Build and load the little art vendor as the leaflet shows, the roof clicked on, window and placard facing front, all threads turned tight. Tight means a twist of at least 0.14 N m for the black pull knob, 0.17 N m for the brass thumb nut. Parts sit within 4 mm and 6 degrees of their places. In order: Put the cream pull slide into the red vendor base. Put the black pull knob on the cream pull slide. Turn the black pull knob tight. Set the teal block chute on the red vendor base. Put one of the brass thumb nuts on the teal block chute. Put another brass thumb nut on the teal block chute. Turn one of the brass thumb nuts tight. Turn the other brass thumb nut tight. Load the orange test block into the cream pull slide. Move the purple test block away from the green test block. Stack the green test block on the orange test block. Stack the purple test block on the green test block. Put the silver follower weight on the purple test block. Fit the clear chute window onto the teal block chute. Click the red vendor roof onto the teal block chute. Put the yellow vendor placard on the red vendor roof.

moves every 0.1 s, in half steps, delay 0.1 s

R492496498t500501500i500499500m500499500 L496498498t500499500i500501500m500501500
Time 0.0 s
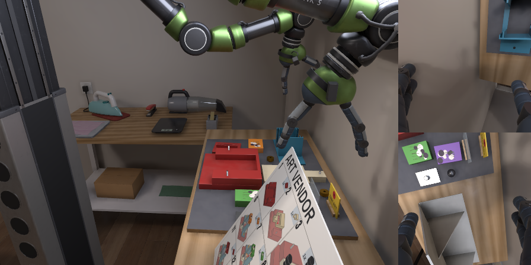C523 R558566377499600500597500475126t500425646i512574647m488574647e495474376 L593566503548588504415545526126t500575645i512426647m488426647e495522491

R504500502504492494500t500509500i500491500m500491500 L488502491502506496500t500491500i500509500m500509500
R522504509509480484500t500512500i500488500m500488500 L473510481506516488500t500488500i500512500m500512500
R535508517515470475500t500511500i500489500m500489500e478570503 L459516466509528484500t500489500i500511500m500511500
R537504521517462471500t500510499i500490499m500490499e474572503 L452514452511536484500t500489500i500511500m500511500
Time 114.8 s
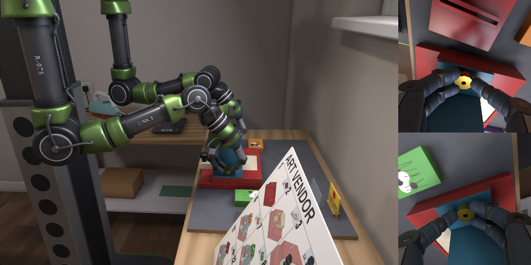C523 R516609432512597519415500553015t500483644i512514645m488515645e413570406 L523609475496597478599501488014t500516643i512486645m488486645e428570520

R498498500498502500500t500499500i500503501m500503501 L498498500498502498500t500501500i500498500m500498500
R500498500498450500500t500498500i500504500m500504500 L496500502498450500500t500503500i500498500m500498500
R502500500500414500500i500503500 L494500501500414500500m500498500
R502500500500396500500 L494498501500396498500i500499500
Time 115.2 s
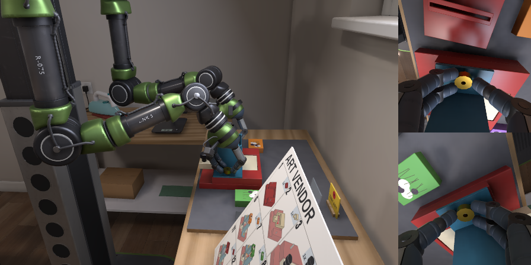C523 R516609432508598520408500539021t500481644i512518645m488519645e413570407 L523609475500597477600501503020t500520644i512483645m488483646e427570520

R504498498500408498500t500499501i500501501m500500501 L496498500500408498500t500493499i500505499m500506499
R502496500500440498500t500509498i500493499m500492499 L498498500500440498500t500482494i500513496m500514495
R500498500500494498500t500519492i500485495m500484495 L500498500500492498500t500475488i500520492m500521491
R496498500500550500500t500525487i500480492m500479491 L500498500500550500500t500478489i500517493m500518492
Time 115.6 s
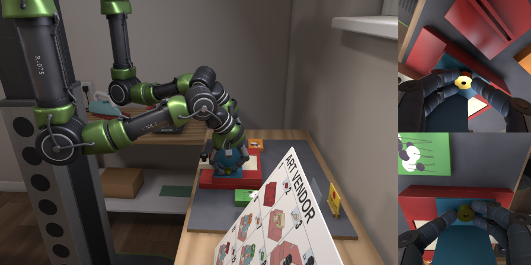C523 R517609432500598522400500499018t500482644i512517645m488517646e415570408 L523609475509597479590500543014t500516643i512486645m488485645e427570521

R492498499500590500500t500520490i500484493m500483493 L502498500500590500500t500480491m500517494
R492498501500610498500t500519491i500484494 L502498500500610500500t500482492i500515494m500516494
R494498501500594498500t500510496i500492497m500492497 L502498500500594498500t500491496i500508497m500508497
R496496500500558498500t500501500i500501500m500501500 L500498500498558498500t500499500i500500501m500500499
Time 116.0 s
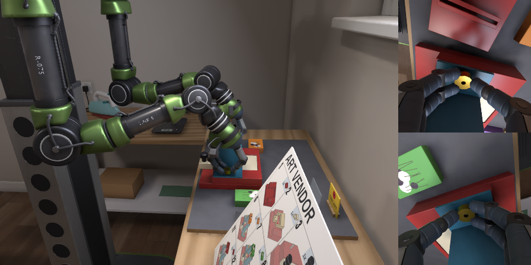C523 R517609432510598520412499547014t500484643i512515645m488515645e413570407 L523609475497597478600501495013t500516643i512486645m488486645e427570520

R498496500500504498500t500499500i500502500m500502500 L498498500498504498500t500501500i500499500m500499500
R500498500500450500500t500498500i500503500m500503500 L496500502498450500500t500502500i500498500m500498500
R500498500500412500500 L494500501500412500500i500498499
R502498500500394500500 L494498501500394498500
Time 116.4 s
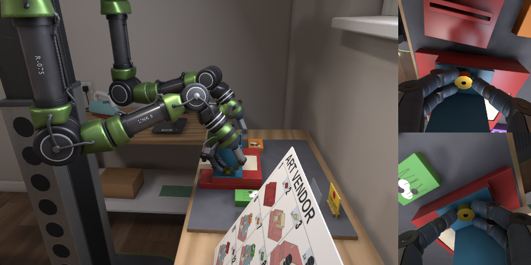C523 R517609432510597520411499546019t500481643i512518645m488518645e413570407 L523609475498597477600501496018t500519643i512484645m488484645e428570520

R504498500500410498500t500500501i500500501m500499501 L496498500500408498500t500494499i500505499m500505499
R502498500500442498500t500512496i500491498m500490497 L498498500500440498500t500483494i500514496m500514496
R500498500500494498500t500522491i500483495m500482494 L500498500500494498500t500478491i500517494m500517493
R496500500500548500500t500524488i500481492m500481492 L502498500500550500500t500481491m500517493
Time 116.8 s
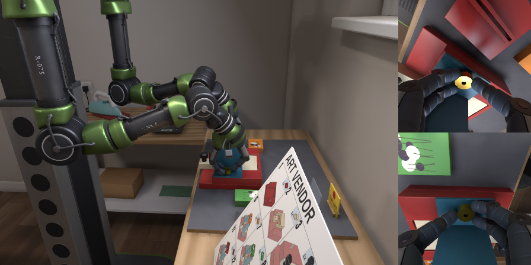C523 R517609432500597522400500500017t500483643i512516645m488516645e415570408 L523609475510597479590500543015t500517643i512486645m488485645e427570521

R492500501500590500500t500523489i500481493m500480492 L502498500500590500500t500482492i500514495
R492500501500610498500t500521490i500483493 L502498500500610500500t500483493i500513495m500515494
R494498501498596498500t500511496i500492497m500490497 L504498498500594498500t500491497i500507498m500508498
R496498502498558498500t500501500i500501500m500501500 Lt500499500i500499500m500500501
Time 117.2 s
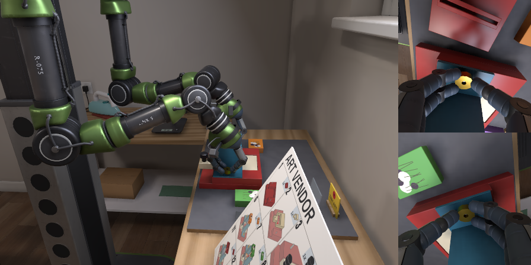C523 R516609432512597519415500552014t500484643i512514645m488516645e413570407 L523609475496597478599501487014t500517643i512486645m488485645e428570520

R500500502498504500500t500499500i500502500m500502500 L500498500498502498500t500501500i500499500m500499500
R500500502500450500500t500498500i500503500m500503500 L496500502500448500500t500503500i500498499m500498499
R502500500500414500500 L494500501500412500500
R502500500500396500500 L494500499500394498500
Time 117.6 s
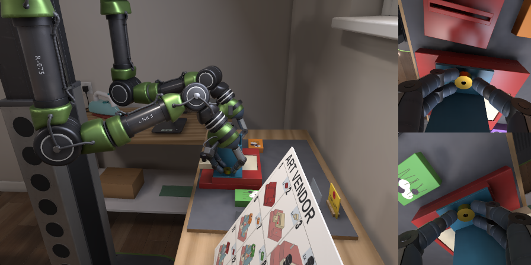C523 R516609432508598520408500539021t500481644i512517645m488519646e413570407 L523609475500597477600501504020t500520643i512484645m488482645e427570520

R504498500500410498500t500501501i500499501m500498500 L496498500500408496500t500494499i500504500m500506499
R502498500500440498500t500512496i500490497m500489497 L498498500500442498500t500483494i500512497m500514496
R500498500500492498500t500521490i500482493m500481493 L500498500500494500500t500474488i500519493m500521492
R496498500500548500500t500523488i500481492m500480492 L500498500500550500500i500519492m500519492
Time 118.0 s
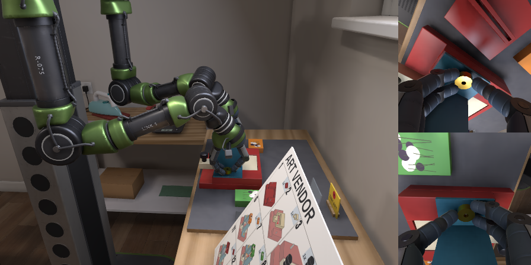C523 R517609432500598522400500500015t500484643i512515645m488516645e415570408 L523609475509597479591500541015t500517643i512485645m488485645e427570521

R494498499500590500500t500521490 L502498500500590500500t500477489i500519492
R492498501500610498500t500519492i500484494m500482493 L502498500500610500500t500479490m500517493
R494498501500596498500t500510496i500492497m500491497 L502498500498594498500t500489496i500509497m500508497
Rt500501500i500501500m500501500 Lt500501500i500499500m500499500
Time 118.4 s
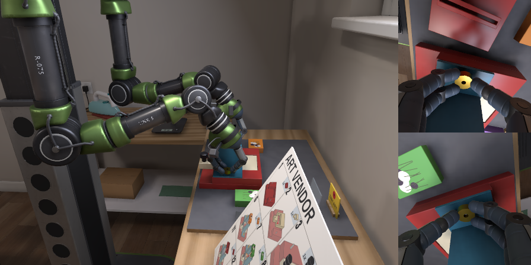C523 R516609432512597519415500553014t500484643i512514645m488515645e413570407 L523609475496597478599501487014t500516643i512485645m488486645e428570520

R498498500500504500500t500499499i500502500m500502500 L500500502498502498500t500502500i500498500m500498500
R500498500500450500500t500498500i500503500m500503500 L496500502500450500500t500503500i500498500m500498500
R500498500500412500500t500499499 L494500501500412500500
R502498500500394498500i500501500m500501500 L494500501500394498500
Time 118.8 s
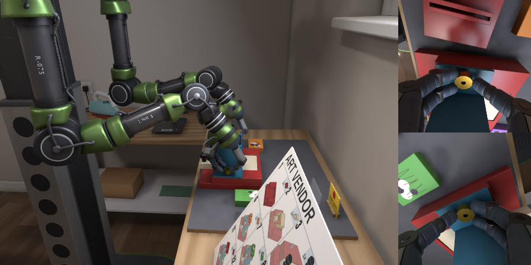C523 R516609432508598521408499539020t500481643i512517645m488518645e413570407 L523609475500597477600501503020t500520643i512483645m488483645e427570520

R504498500500408498500t500499501i500500501m500499500 L496498500500408498500t500494499i500505499m500505499
R502498500500442498500t500510498i500492498m500491498 L498498500500442498500t500484495i500513496m500513496
R500498500500494498500t500520492i500484494m500483494 L502498500500494500500t500480492i500516494m500517494
R496498500500550500500t500521490i500483493m500482493 L502498500500550500500t500486494i500510496m500512495
